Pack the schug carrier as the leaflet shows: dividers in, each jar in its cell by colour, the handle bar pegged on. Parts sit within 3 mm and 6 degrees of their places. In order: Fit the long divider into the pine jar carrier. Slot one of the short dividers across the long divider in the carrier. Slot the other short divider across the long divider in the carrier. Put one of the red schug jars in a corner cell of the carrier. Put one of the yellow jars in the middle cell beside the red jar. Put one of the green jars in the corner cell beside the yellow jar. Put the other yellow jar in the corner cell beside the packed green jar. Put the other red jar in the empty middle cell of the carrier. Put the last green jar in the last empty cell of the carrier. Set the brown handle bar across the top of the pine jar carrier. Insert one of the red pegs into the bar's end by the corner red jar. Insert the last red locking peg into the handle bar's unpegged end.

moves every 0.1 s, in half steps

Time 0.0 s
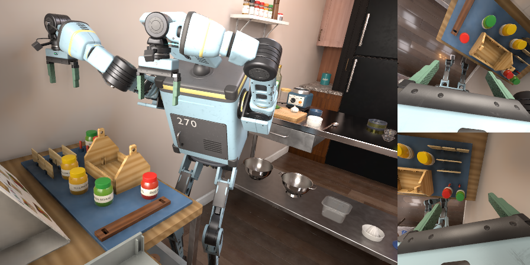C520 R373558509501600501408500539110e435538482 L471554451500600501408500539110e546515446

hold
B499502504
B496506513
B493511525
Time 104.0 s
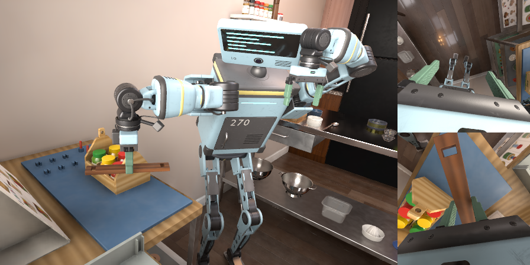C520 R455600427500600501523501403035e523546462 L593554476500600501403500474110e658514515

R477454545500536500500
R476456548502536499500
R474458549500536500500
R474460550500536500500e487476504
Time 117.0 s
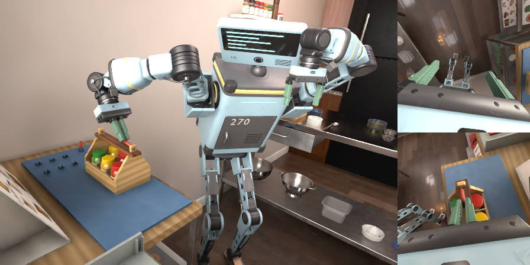C520 R444591458548577457433500426009e489525469 L593554476500600501403500474110e658514515

R499504498
R500500500500500500500
hold
hold
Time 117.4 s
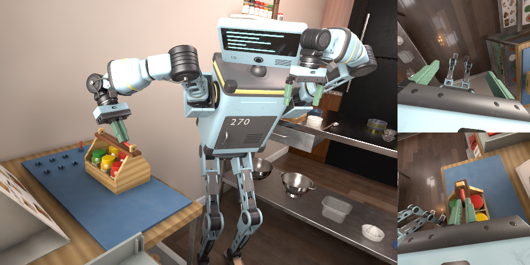C520 R444591458548576457432501426009e488525469 L593554476500600501403500474110e658514515

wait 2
R502506499
R504510499501498502500
R503508497
R505504496
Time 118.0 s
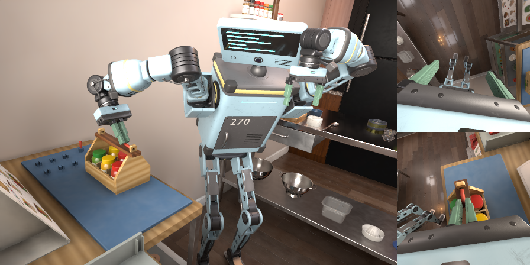C520 R444592458548577457433500426009e489525468 L593554476500600501403500474110e658514515

R505502496
R504500494
R504500494
R504500494
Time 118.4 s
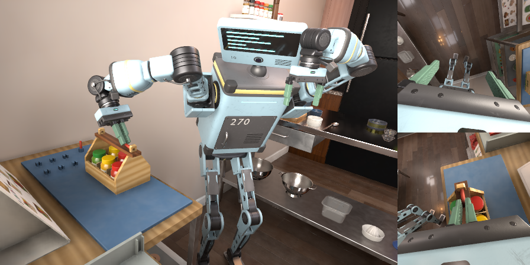C520 R445593457548577457433500426009e490526468 L593554476500600501403500474110e658514515

R503500497
hold
hold
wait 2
R507502496497500497500
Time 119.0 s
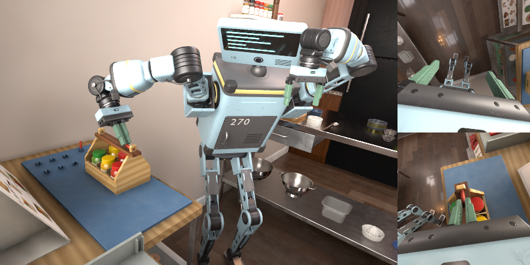C520 R446593456548577457433500426009e491526468 L593554476500600501403500474110e658514515

R513502489496500493500
R514502485495500491500e498492507
R516502484494500494500
R513500487
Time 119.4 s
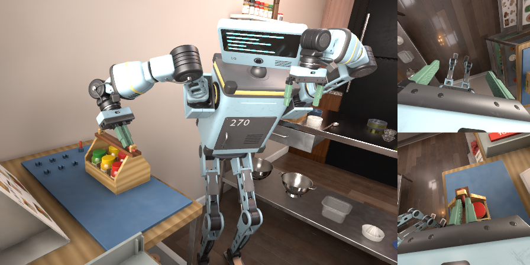C520 R449593453552572455433501426009e491525469 L593554476500600501403500474110e658515515

R510500491497500499500
R506502494
hold
R502500499
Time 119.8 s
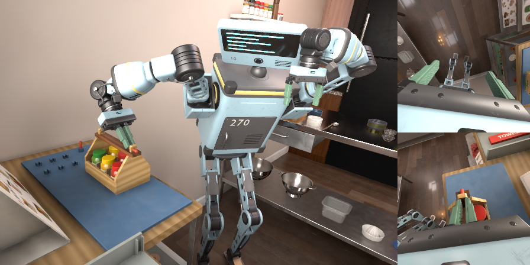C520 R450593452552572454433501426009e491524469 L593554476500600501403500474110e657514515

hold
hold
R502500499500500500510
R500500500500500500509
hold
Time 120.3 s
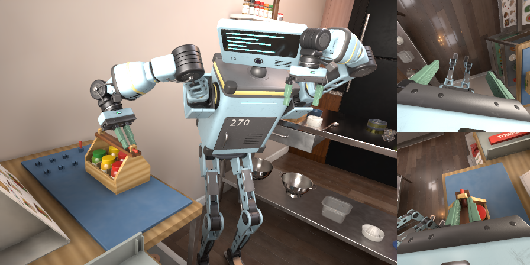C520 R450593452552572454433500426018e492524469 L593554476500600501403500474110e658514515

hold
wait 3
R492482507501500502506
R482464516502498508500
R473458526508494516500
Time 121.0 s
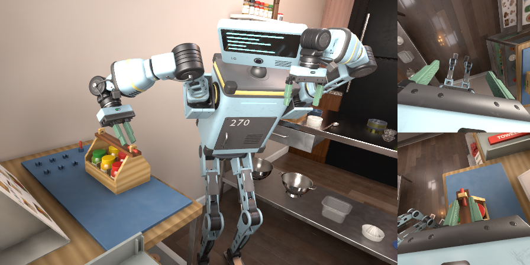C520 R448589454550573455434499425024e492523469 L593554476500600501403500474110e658514515

R467460534510490524500
R460464538511488528500
R454470545512488532500
R449478548514488531500
